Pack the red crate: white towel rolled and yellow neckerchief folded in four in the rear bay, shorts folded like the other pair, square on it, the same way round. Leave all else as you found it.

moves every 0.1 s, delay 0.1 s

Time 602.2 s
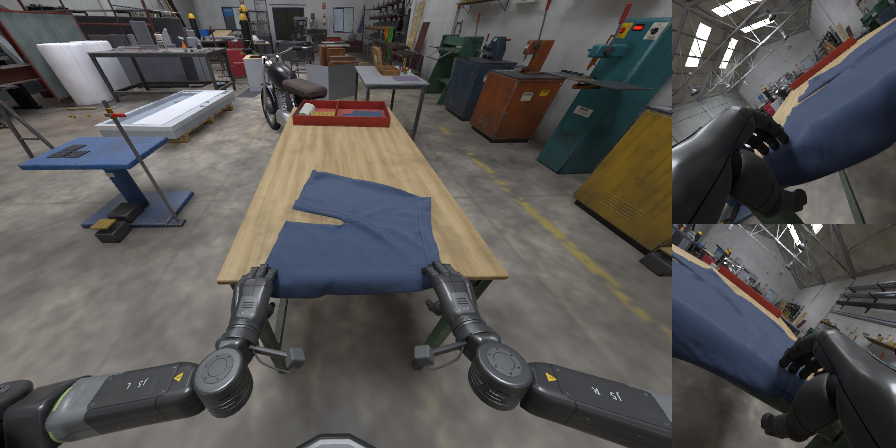C542 R557621328499577564498436577058t515510624i521583626m504583625r488583622l472586610e630586246 L462621326498577564502564423058t515490624i521417626m504417625r488417622l473415609e385600258

R499500502512500500500 L500500503512500500500
R500499502511500500500 L500499503512500500500
R500499502509500500500 L500499502509500500500
hold
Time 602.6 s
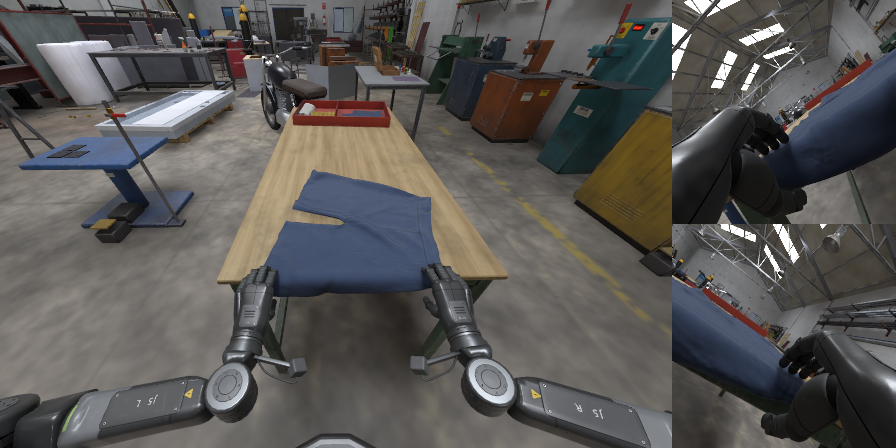C542 R557621330498562578499422562058t515510624i521583626m504583625r488583622l472586610e628590245 L462622328498562579501579438058t515490624i521417626m504417625r488417622l473415609e386603256

R499499500
hold
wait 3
R500499500 L499499501
R500499501 L499500501
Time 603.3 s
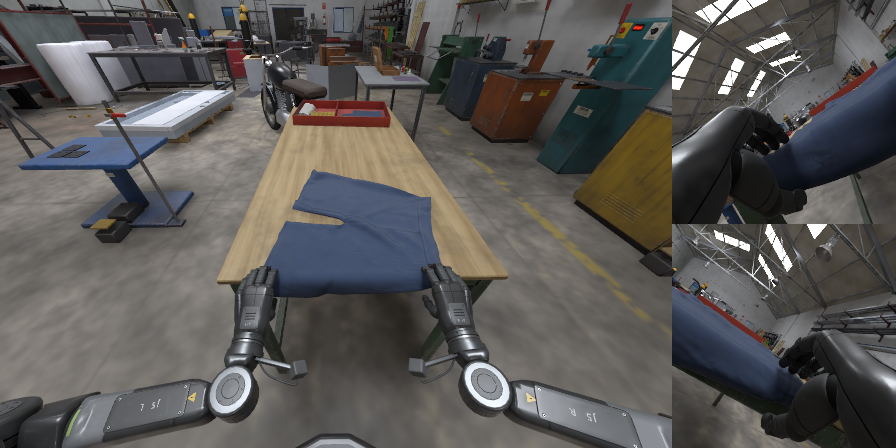C542 R557621330498559581499419559058t515510624i521583626m504583625r488583622l472586610e627591245 L462622328498559581501581441058t515490624i521417626m504417625r488417622l473415609e386603255

hold
hold
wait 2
R499500497507500500500 L500500497507500500500t500502500i500498500m500497500r500497500l500497500
R499500495514500500500 L500502494514499501500t500507500i500493500m500492500r500492500l500495499e504507497
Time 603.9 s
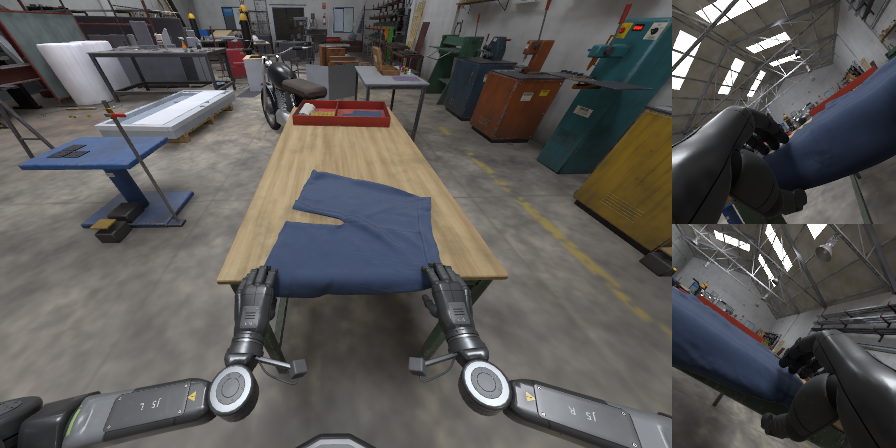C542 R557621331498559581499419559058t515510624i521583626m504583625r488583622l472586610e627591245 L462622329498559581501581441058t515490624i521417626m504417625r488417622l473415609e386603255

R498501493517500500500 L501504492517499501500i500493500
R497500494517500501500 L501503492517500500500l500498499
R498500495517500501500 L501503493516500500500l500499500
R499501496516500500500e491512503 L500504495516500500500
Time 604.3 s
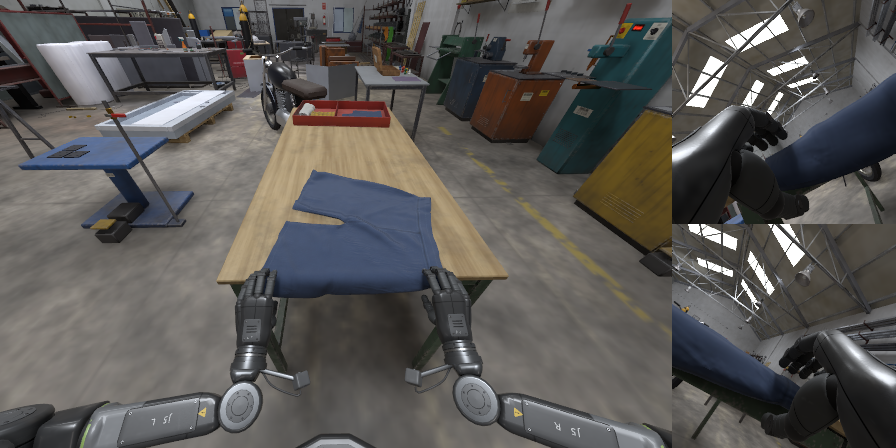C542 R556621329498541591499409541058t515510624i521583626m504583625r488583622l472586610e625597244 L462622327497541591501591459072t515496624i521410626m504410625r488409622l473410608e389607254

R500501497515500500500 L500504496515500500500
R500501497515500500500 L500504496515500500500l500498499
R500502496515500500500 L500503496515500501500
R499502497514500500500 L500503497514500501500
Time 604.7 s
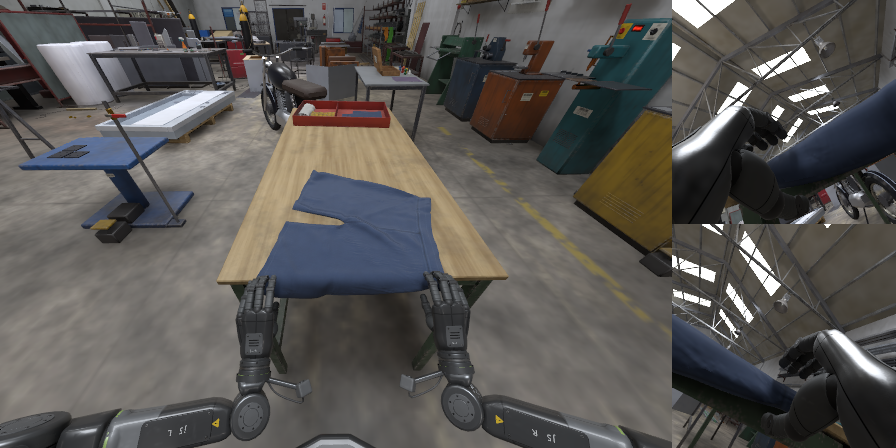C541 R556621328498520598499402520058t515510624i521583626m504583625r488583622l472586610e621602244 L462624325497520598501598480072t515497624i521410626m504409625r488409622l472409608e392611253

R499501502509500501500 L499502502509500500500l500501501
R499500507 L500501508
R500498510 L499499511l500501500
R500499511 L499499511l500499500
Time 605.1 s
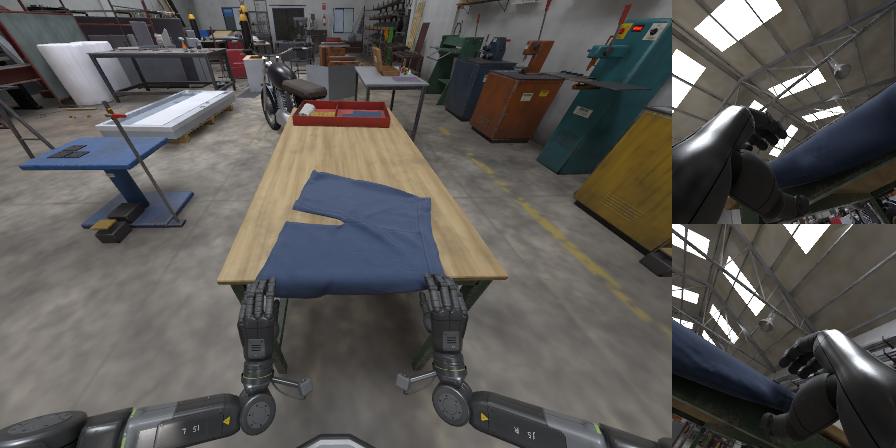C541 R556621328497506600500400506058t515510624i521583626m504583625r488583622l472586610e618606246 L462624326497506600500600494073t515497624i521410626m504409625r488409622l472408608e395613254

R500499511 L499499511
R500499510 L500499511
R500499506 L500499507e501498507
hold
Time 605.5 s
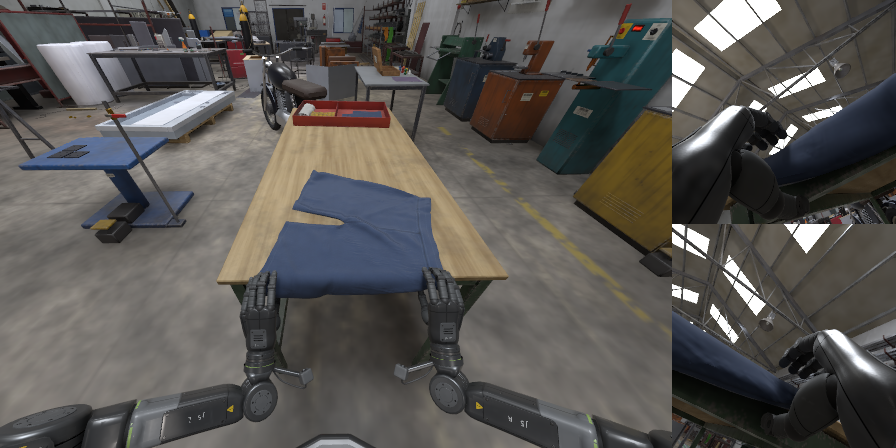C541 R556621333497507600500400507058t515510624i521583626m504583625r488583622l472586610e617606248 L462624330497507600500600493073t515497624i521410626m504409625r488409622l472407608e396613256

hold
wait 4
L500500499
hold
hold
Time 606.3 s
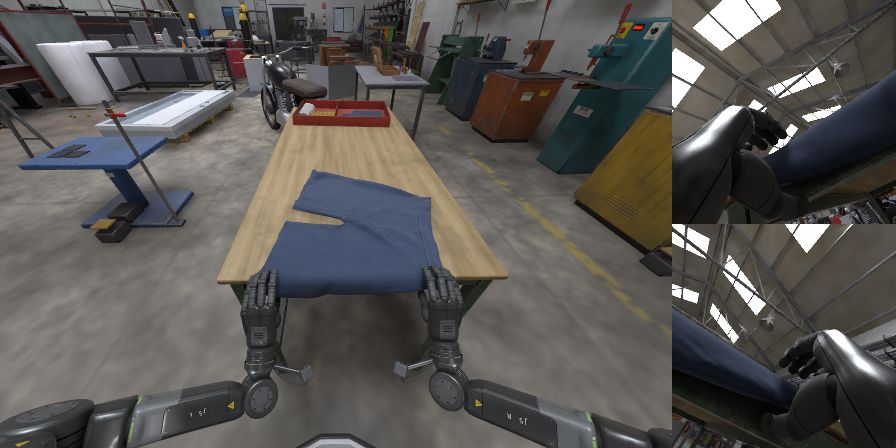C542 R556621333497507600500400507058t515510624i521583626m504583625r488583622l472586610e617606248 L462624331497507600500600493073t515497624i521410626m504409625r488409622l472407608e396612257

hold
Rt500505500i500495500m500495500r500495500l500496500 Lt500495500i500504500m500505500r500504500l500508501
R499498499
Rt500505500i500495500m500495500r500495500l500497500 Lt500495500m500505500r500504500l500507501
R500498499t500504500i500495500m500495500r500495500l500497500 L500498500t500496500i500504500m500505500r500504500l500506500
R500498499t500504500i500494500m500495500r500495500l500497500 Lt500496500i500504500m500505500r500504500
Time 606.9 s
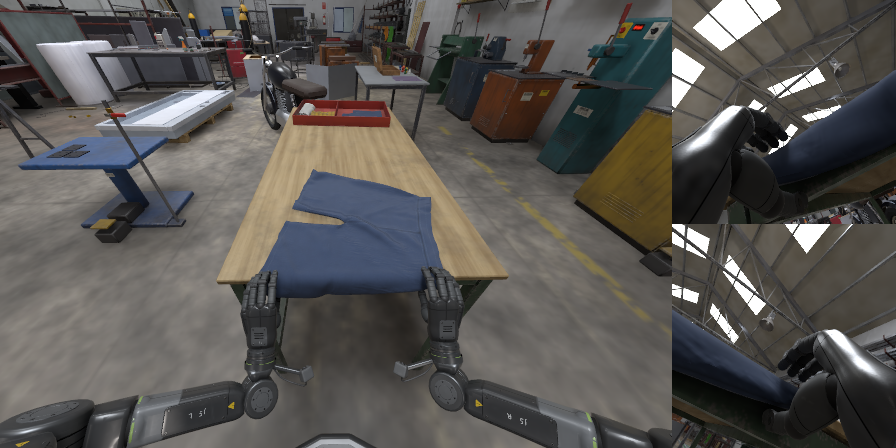C542 R556621333498507600500400507048t515515624i521578626m504578625r488578622l472582610e617606248 L462624331497507600500600493064t515492624i521413626m504414625r488413622l472415609e396612257

R500498498t500504500i500494500m500495500r500494500l500497500 Lt500496500i500504500m500505500r500505500l500504500
R500498497t500504500i500494500m500495500r500494500l500497500 Lt500496500i500504500m500505500r500505500l500505500
R500499497t500504500i500494500m500495500r500494500l500497500 L500498499t500496500i500504500m500505500r500505500l500505500
R500499497t500504500i500494500m500495500r500494500l500497500 Lt500496500i500505500m500505500r500505500l500505500
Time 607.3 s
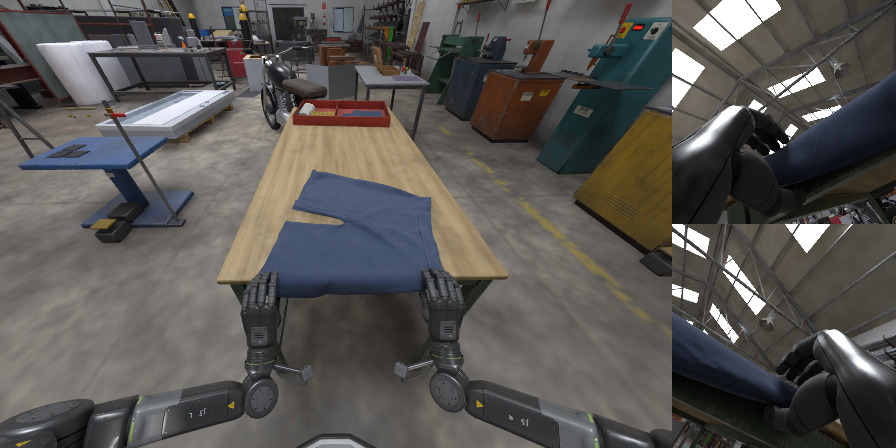C542 R556620333498507600500400507038t515519625i521572626m504572625r488572622l472578610e617606247 L462624331497507600500600493054t515488624i521418626m504420625r488418622l472421609e396612257

R500499497t500505500i500494500m500495500r500494500l500496500 Lt500496500i500505500m500505500r500505500l500505500
R500498496t500505500i500494500m500495500r500494500 L499498499t500496500i500505500m500505500r500506500l500505500
R499498496t500505500i500494500m500495500r500494500l500496500 L499498497t500496500i500506500m500505500r500506500l500505500
R499498497t500505500i500493500m500495500r500494500l500495500 L500497497t500496500i500506500m500505500r500506499l500505500
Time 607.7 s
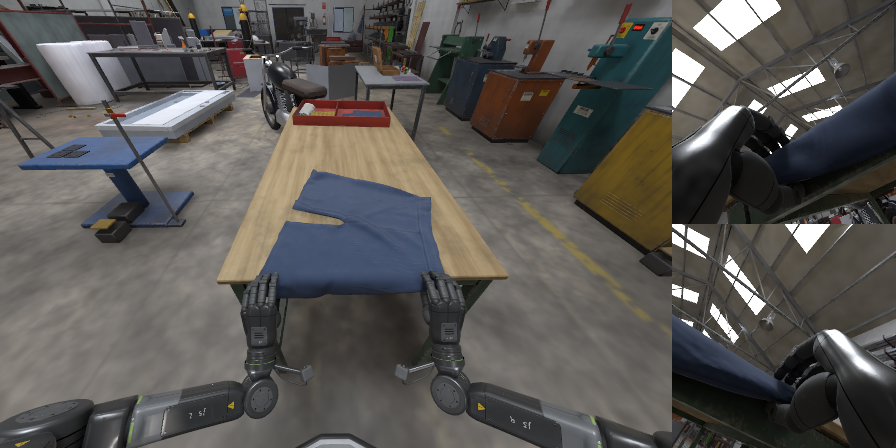C542 R556620332498507600500400507024t515525625i521563626m504565625r488564622l472573610e617606247 L462623331497507600500600493042t515482624i521424626m504427625r488425622l472429609e396612257

R500498497t500505500i500493500m500495500r500494500l500495500 L500498496t500495500i500506500m500505500r500506499l500505500
R500498497t500505500i500493500m500495500r500494500l500494500 L500498497t500495500i500506500m500505500r500506500l500505500
R500498497t500505500i500492499m500495500r500494499l501494500 L500498497t500495500i500507500m500506500l501506500
R499498497t500506500i500491498m500494500r500494499l501494500 L500498497t500495500i500507499m500506499r500505500l501506500
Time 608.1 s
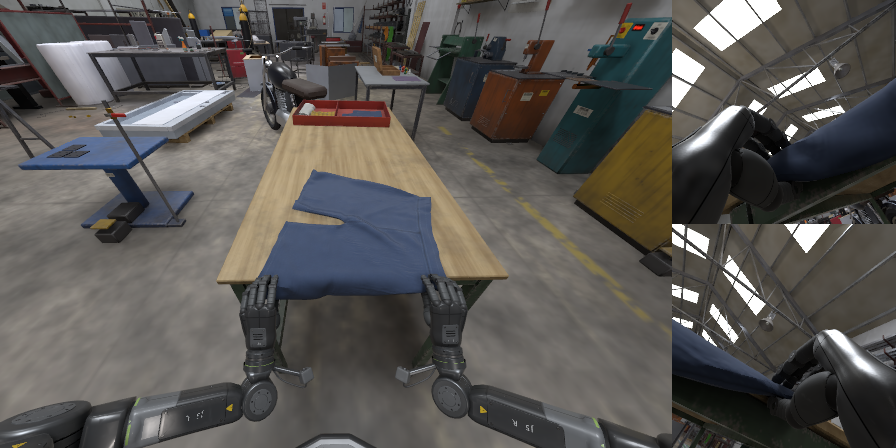C542 R556620330498507600500400507011t515531625i521556627m504559626r487556622l472567610e618605246 L462622330497507600500600493031t515477624i521431626m504431626r488432622l472435609e395612256

R500498497t500506500m500494500r500494500l500494500 L499498496t500495500i500508499m500507499r500506500l500505500
R500498497t500506500m500494500r500495500l500494500 L499498495t500495500i500508499m500507499r500506500l500505500
R500498497t500507499m500494499l500494499 L500497494t500495500m500506500r500506500l500505500
Rm500494499l500494499 L500496494t500495500i500506500m500506500r500506500l500506500
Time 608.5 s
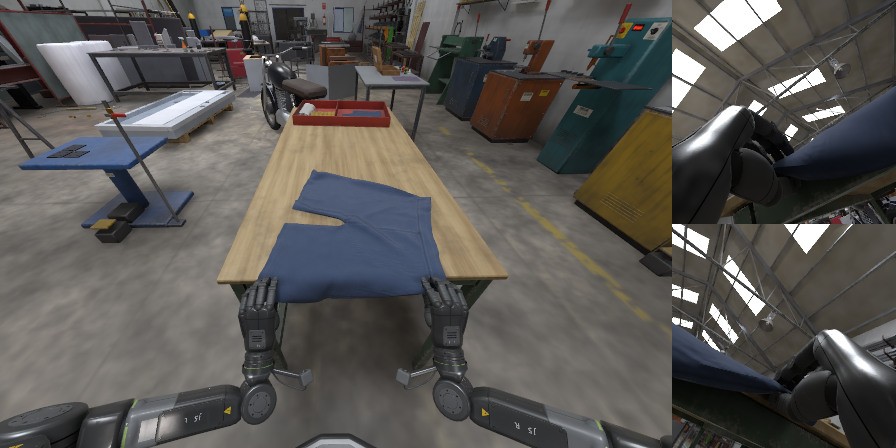C542 R556619329498507600500400507001t515535625i521550626m504552626r487549622l472559610e618605246 L462621328497507600500600493018t515471625i521438626m504438626r488439622l472442609e395612256

Rt501520493i499489496m500494497l500492500 L500496494t500495500i500505500m500506500r500506500l500506500
Rt504535484i497480491m501490494r500499500 L500496493t500495500i500505500m500506500r500506499l500505500
Rt506546473i496474486m501487491 L500496493t500494500i500506500m500506500r500506499
L500496493t500494500i500506500m500506500r500506500
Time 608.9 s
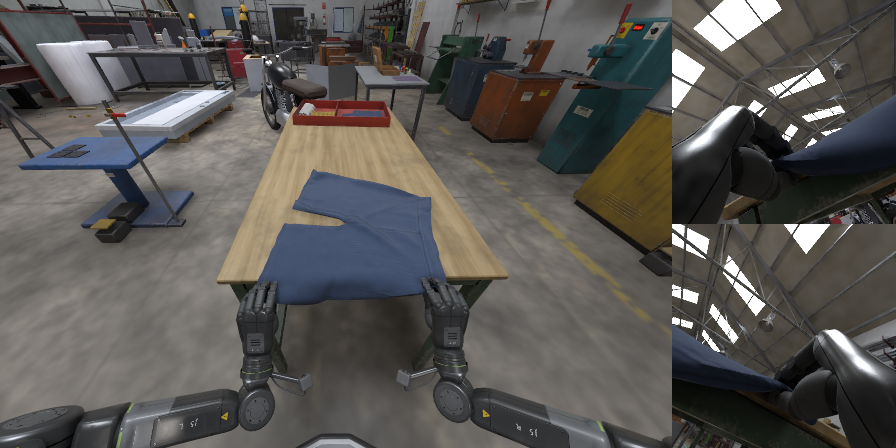C542 R556619329498507600500400507000t516536625i522550626m504550627r487548622l472551610e619605246 L462620326497507600500600493007t515466625i521444626m504444626r488446622l472449610e394612255

Rm500486492 L500497493t500494499i500507498m500506499r500505500
Rt506544474 Lt500492499m500506499
L499499498t500488497i499507498m500504498
Lt502472488i498515494m501507495
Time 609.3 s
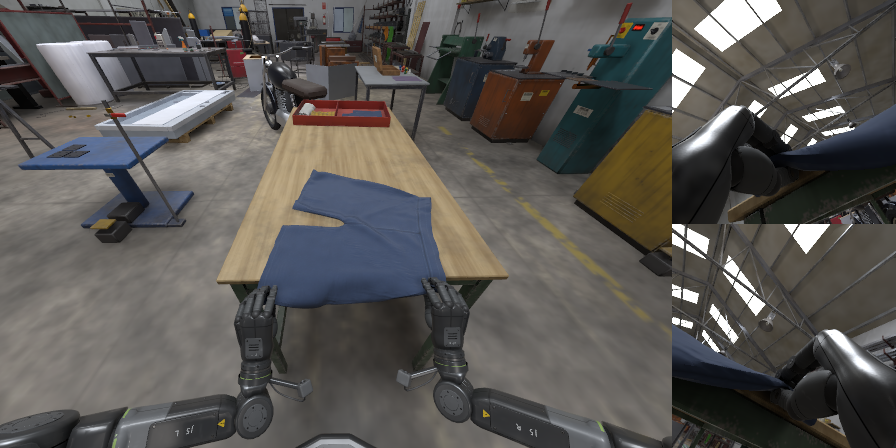C542 R556619329498507600500400507000t515538625i522551626m504551626r487547622l472549609e619605246 L463619323497507600500600493000t515463626i521449626m504451626r488453622l472451609e393612254

L500498500t505459477i497524488m501512492
Lt506456473i498526486m501513492
Lt506457474
Li497526487
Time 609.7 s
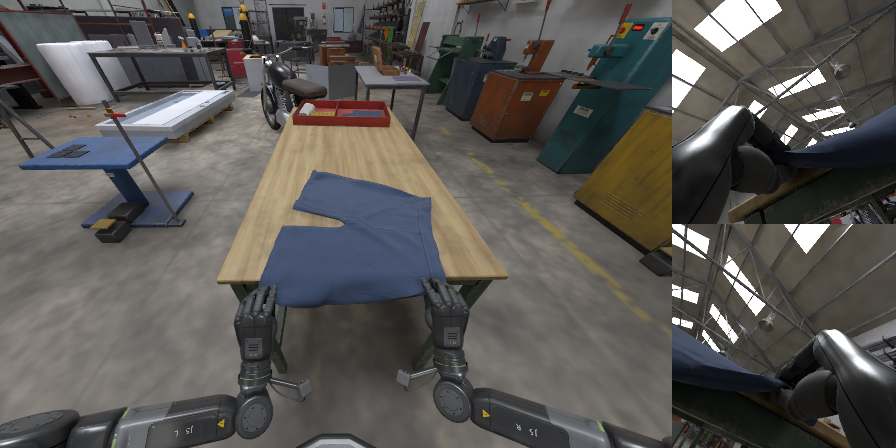C542 R556619329498507600500400507000t515539625i522551626m504550626r487547622l472549609e619605246 L463619323497507600500600493000t515459625i521449626m504451626r488453621l472451609e393612254

hold
hold
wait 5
R500498500499500499500 L499498499499500500500
R500492499495500499500 L499492499495500500500
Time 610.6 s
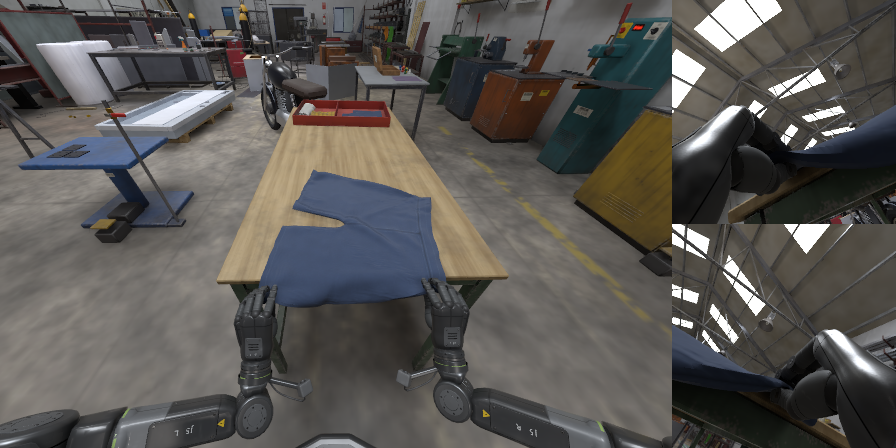C542 R556619329497507600500400507000t515539625i522551626m504550626r487547622l472549609e619605246 L463619323497507600500600493000t515459624i521449626m504451625r488453621l472451609e393612254

R500485499491500500500 L499484499491500500500
R500481498488500500500 L500479499489500500500
R500479499488500500500 L500478499488500500500
R500476500487500500500 L500475499486500499500e489486503
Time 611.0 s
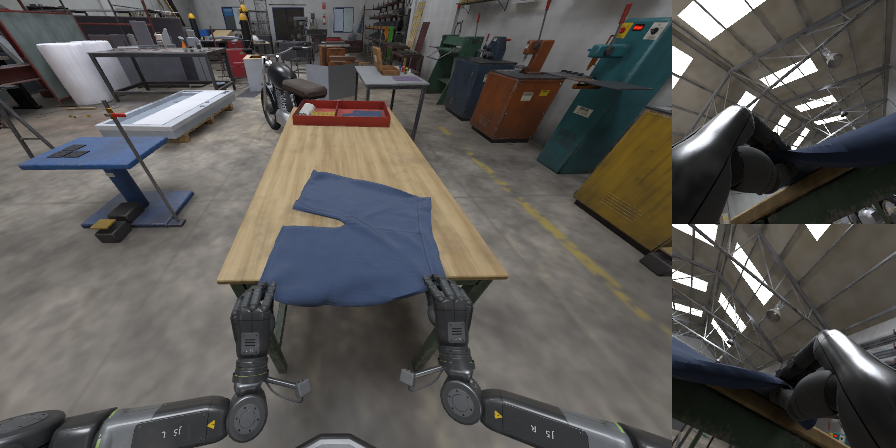C542 R556615329498518598500402518000t515539625i522551626m504550626r487547622l472549609e622600244 L462614323497517598500598483000t515458624i521449626m504451625r488453621l472451609e390609253

R500473501486500500500 L500471500486500499500
R499471501485500499500e513475503 L500468501486500499500
R499471501485500499500e512475504 L500468501485500500500
R499471501485500500500e510476504 L501468501485500500500
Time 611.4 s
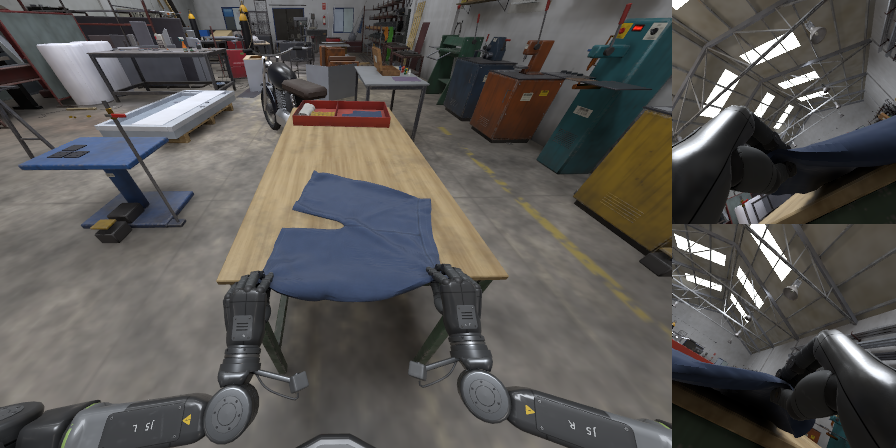C542 R556606329498536593499407536000t515539625i522551626m504549626r487547622l472549609e628592244 L463605323497536593501593464000t515458624i522448626m504451625r488453621l472451609e386604254

R500472501486500500500e508478504 L501470501486500500500
R500473501487499500500 L501481501491500500500
R500480501490499500500 L500492500
R500489501
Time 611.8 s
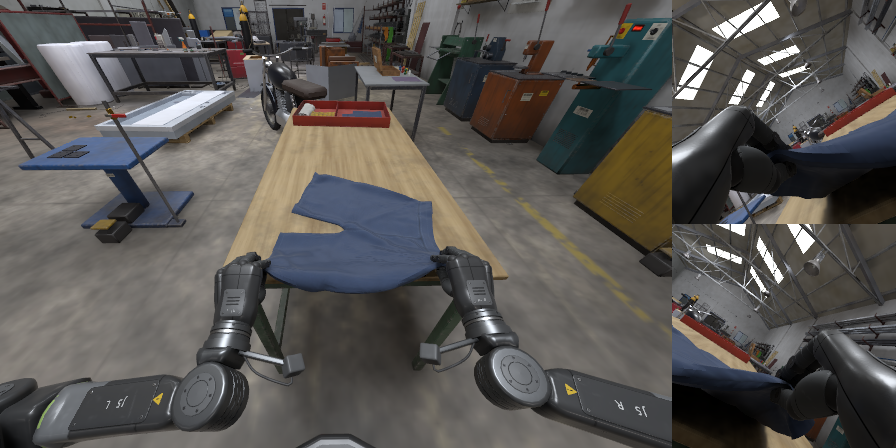C542 R556596330498554584499416554000t515539625i522551626m504549626r487547622l472549609e631583246 L463594324497553585501585447000t515458624i522448626m503451625r488453621l472451609e386599260

hold
R500499500500500501500
hold
hold
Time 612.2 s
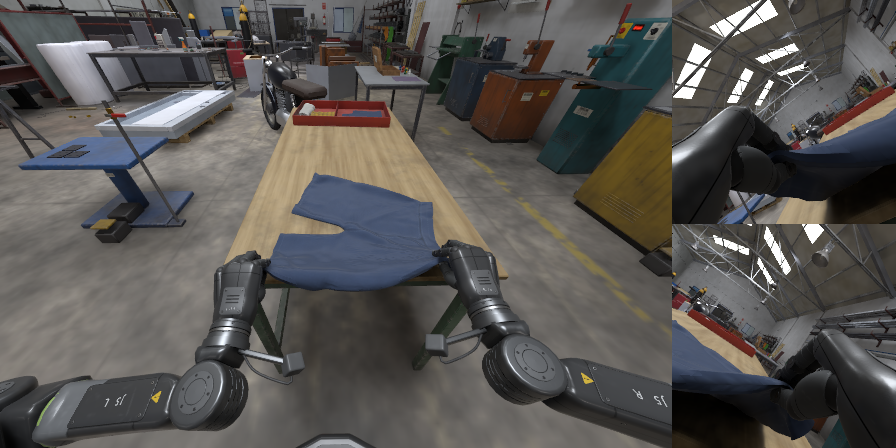C542 R556593330497558581499419558000t515539625i522551626m504549626r487547622l472549609e632580246 L463594324497553585501585447000t515458624i522448626m503451625r488453621l472451609e386599260

hold
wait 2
R499497506497500499500 L500495508495500500500
R498494514494500499500 L499490516490500499500
R498492519492500499500 L499487521488501499500
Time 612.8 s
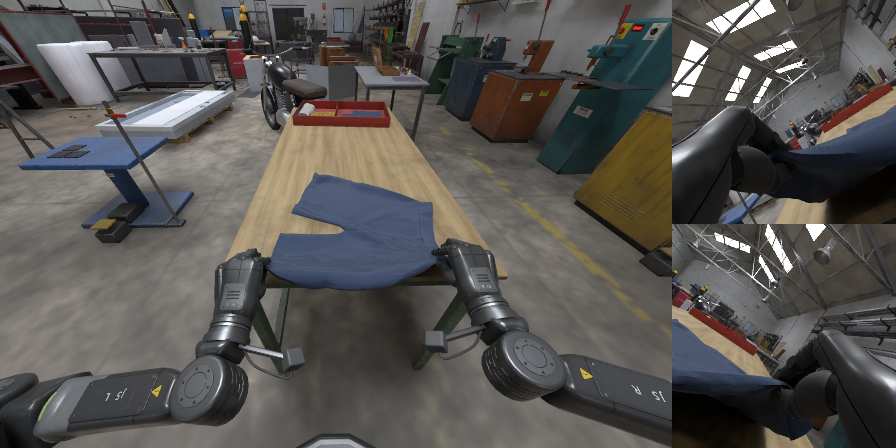C541 R556593332497560580499420560000t515539625i522551626m504549626r487547622l472549609e631581247 L463593326497556582501583444000t515458624i522448626m503451625r488453621l472451609e386599261

R498492518491500499500 L499487520488500499500
R499489514489500500500 L500486515487500500500
R500487510487500501500 L500484510486499501500e507482524
R500486507486499501500 L501483507485499501500m502513493
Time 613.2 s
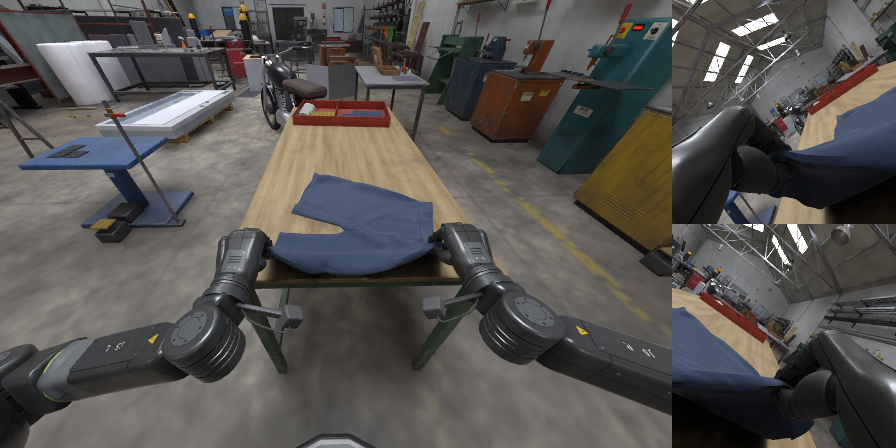C542 R556590338497571571498429571000t515539625i522551626m504549625r487547622l472549609e630579253 L463589333498570571502571430000t515457624i522448626m503451625r488453621l472451609e388594268

R500487506485499501500 L501482507485499501500
R500487507485499501500 L501483507485499501500
R500487507485499501500 L500483506485499501500
R500485505484499501500 L500480505484499501500
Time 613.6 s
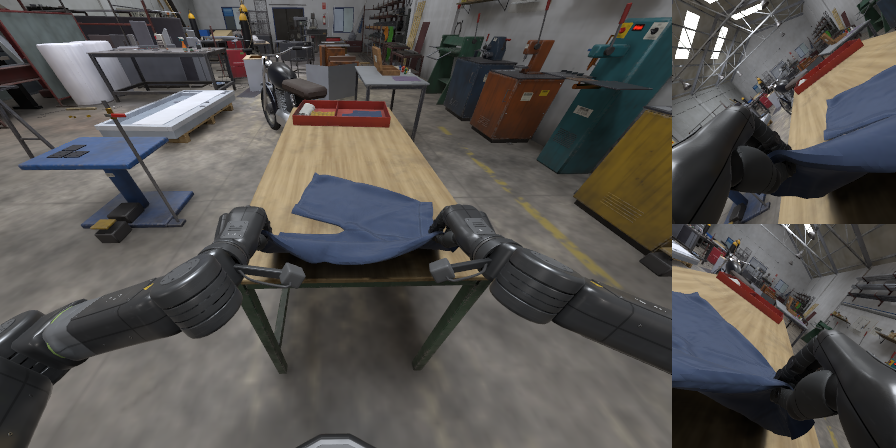C542 R556586341496584555498445584000t515539625i522551626m504549625r487547622l472549609e629574258 L463583335496584555502555416000t515457624i522447626m503451625r488453621l472451609e392587278

R500485502484499501500 L501477503484499501500
R500484501483499501500e494484517 L501475501483500501500t506461476e516474523
R501485501483500501500 L501476501483500501500i496528486e512469520
R500484501484500501500 L500475501484500502500e509464517
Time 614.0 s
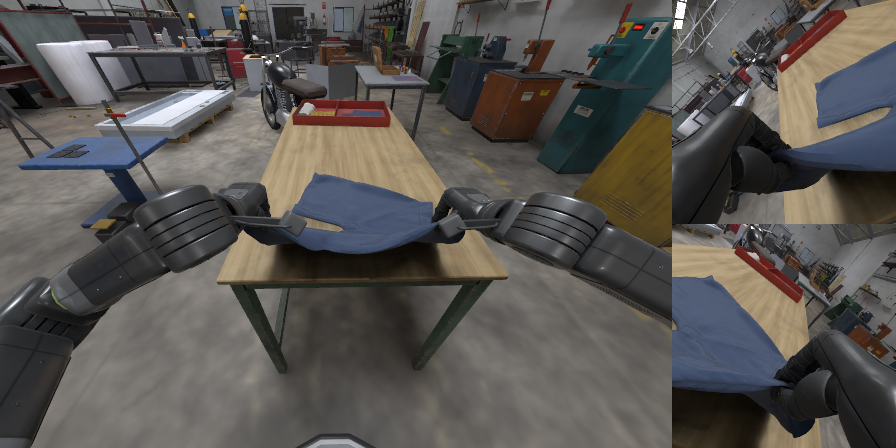C542 R556581341494593537498463593000t515539625i522551626m504549625r487547622l472549609e627569265 L464576336495593537503537407000t515456624i522447626m503451626r488453621l472451609e398578287

R499486500485499501500 L500477501485499501500e508465513
R499490500490499501500 L500484500490499501500e505476508
R500495499
hold
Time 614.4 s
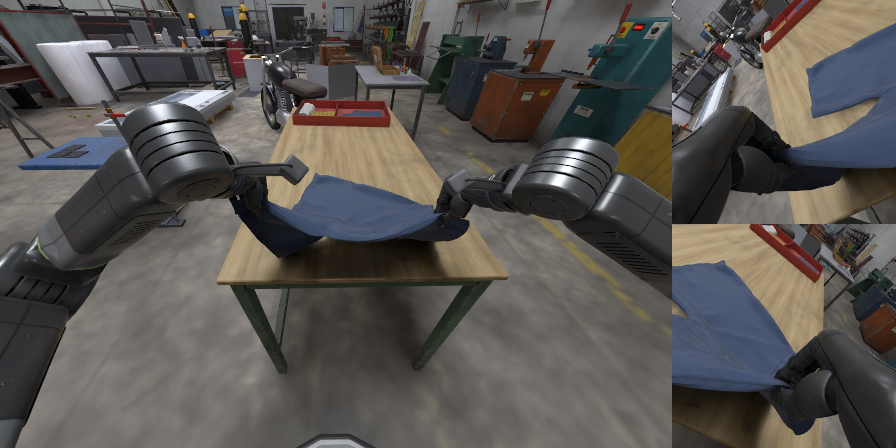C542 R556576341492598517497483598000t515539625i522551626m504549626r487547622l472549609e623564271 L464567336493598517503518402000t516456623i522447626m503451626r488453621l472451609e401565292

hold
R499498499
L499499499
hold
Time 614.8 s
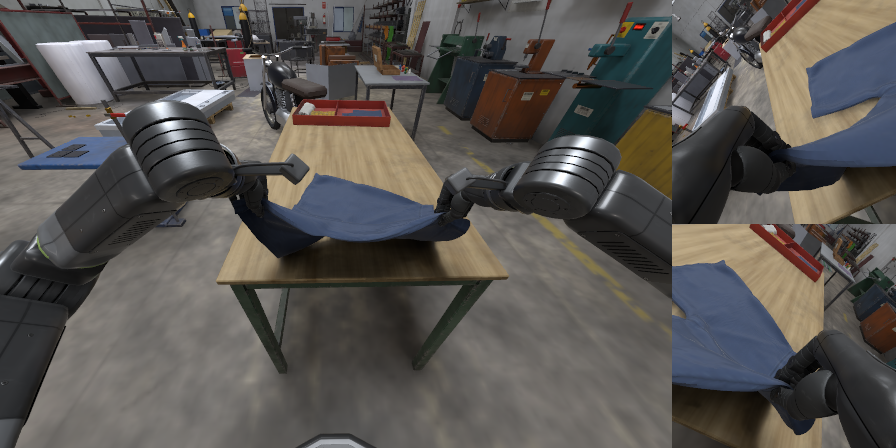C542 R556576341492598517497483598000t515539625i522551626m504549626r487547622l472549609e623564271 L464567336493598517503518402000t516456623i522447626m503451626r488453621l472451609e401565292

R499498498 L498498498
hold
hold
hold
hold
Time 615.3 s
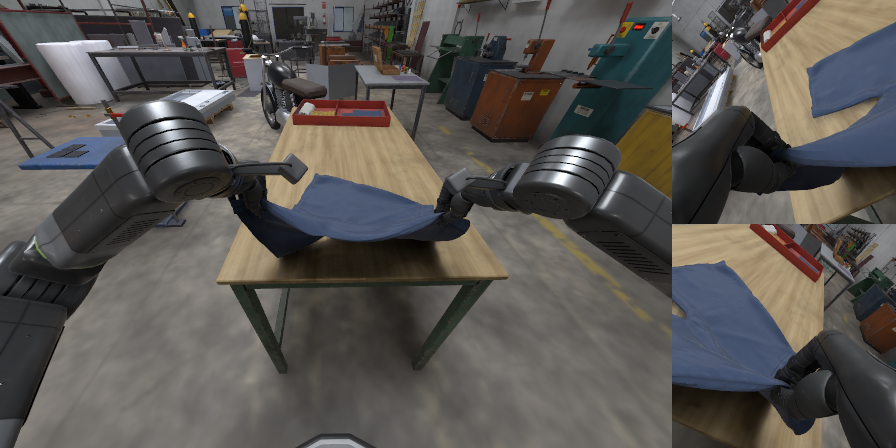C542 R556576341492598517497482598000t515539625i522551626m504549626r487547622l472549609e623564271 L464567336493598517503518402000t516456623i522447626m503451626r488453621l472451609e401565292

hold
hold
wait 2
B502501499
B509505493
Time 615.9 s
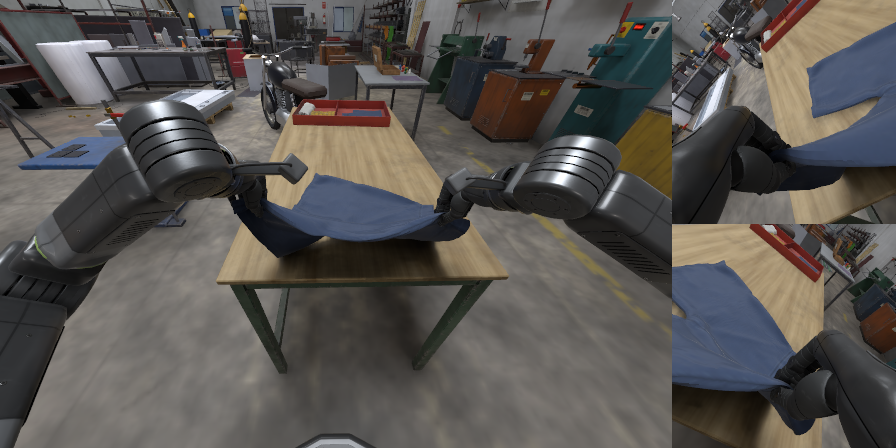C542 R556576341492598517497482598000t515539625i522551626m504549626r487547622l472549609e623564271 L464567336493598517503518402000t516456623i522447626m503451626r488453621l472451609e401565292

B522512484
B536519475
B547524468
B552526464
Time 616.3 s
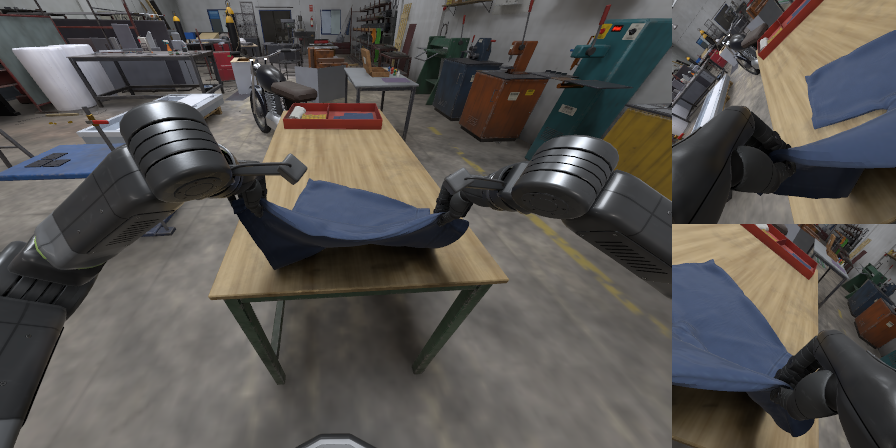C541 R555576342492598518497482598000t515539625i522551626m504549625r487547622l472549609e622565274 L463567336492598518503518402000t516456623i522447626m503451626r488453621l472451609e400565294

B551526465
B545523468
B536519474
B524512483
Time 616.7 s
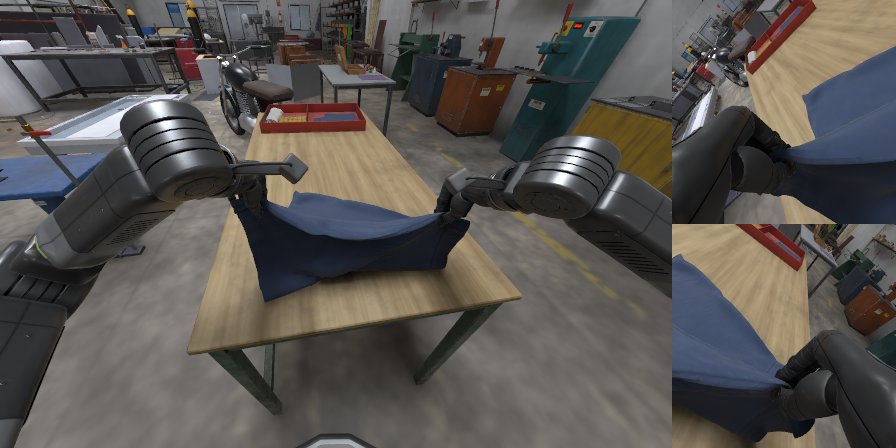C542 R556576341492598517497483598000t515539625i522551626m504549625r487547622l472549609e624564270 L464568335493598517503517402000t516456623i522447626m503451626r488453621l472451609e402565291

B510505492
hold
hold
hold
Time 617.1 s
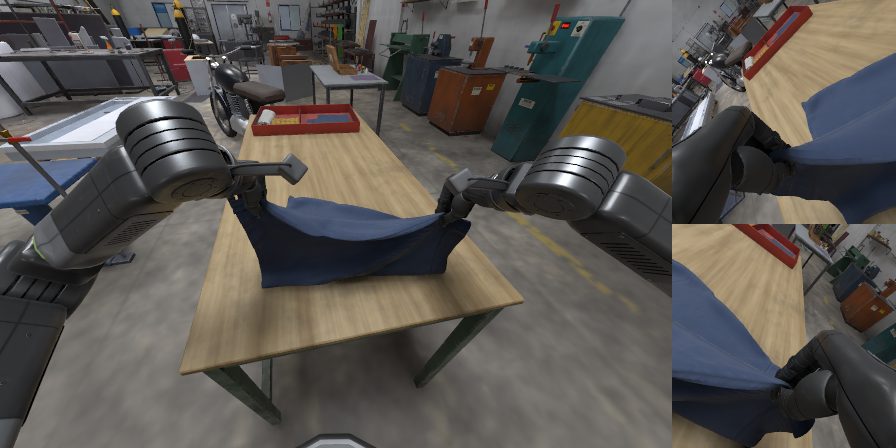C542 R556576340492598517497482598000t515539625i522551626m504549625r487547622l472549609e624564271 L464567335493598518503518402000t515456623i522447626m503451626r488453621l472451609e401565292

hold
hold
hold
hold
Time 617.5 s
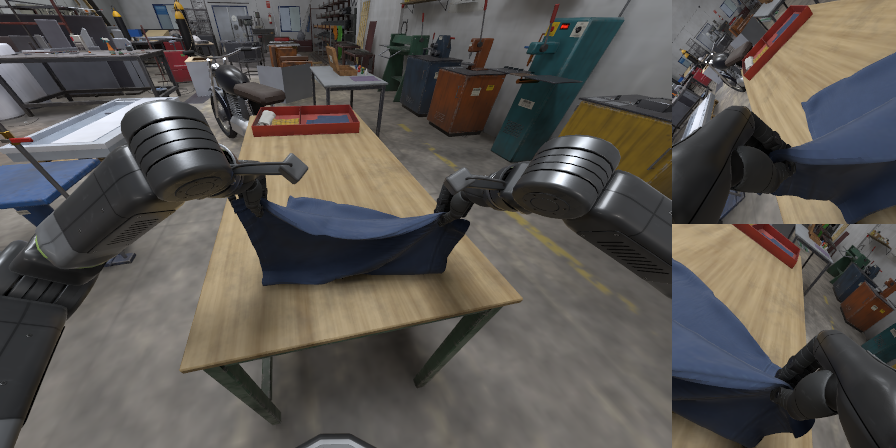C542 R556576341492598517497483598000t515539625i522551626m504549625r487547622l472549609e623564271 L464567336493598517503518402000t515456623i522447626m503451626r488453621l472451609e401565292

hold
hold
hold
hold
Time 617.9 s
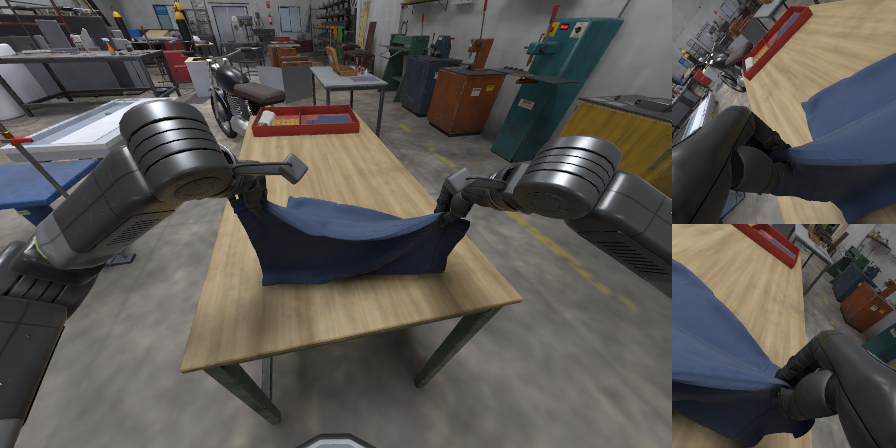C542 R556576341492598517497482598000t515539625i522551626m504549625r487547622l472549609e623564272 L464567336493598517503518402000t515456623i522447626m503451626r488453621l472451609e401565292

hold
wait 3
R500501508497501501500 L500497514497501501500e500488501
R500503516494502502500 L501496530493503502500e501476503
R500505522492503502500 L500495540492503502500e505472505
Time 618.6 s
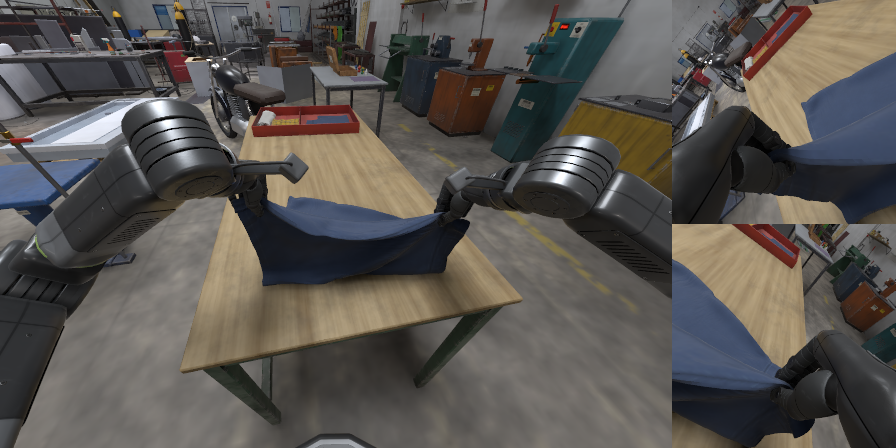C542 R556576342492598516498484599000t515539625i522551626m504549625r487547622l472549609e623565272 L464567338492598516502516401000t515456623i522447626m503451626r488453621l472451609e401564293

R501506522491504502500 L500495540492503502500e511480508
R501505522492504502500 L500494539492503502500
R501505521492503502500 L501495539492504502500
R501507520492503502500 L501504538492504502500
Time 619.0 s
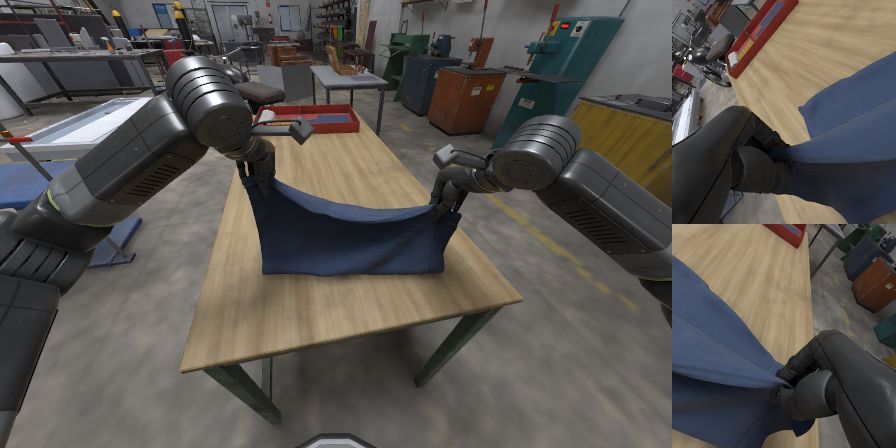C542 R556579350489599504503496600000t515539625i522551626m504549625r487547622l472549609e617565279 L464565353489599504498504400000t515456623i522447626m503451626r488453621l472451609e405554295

R500511520491504501500 L501513538493504501500
R500514521491504500500 L501519538493504500500
R500514521490504499500i496473486 L501520539492504500500
R500514520490504500500 L501520540492504500500
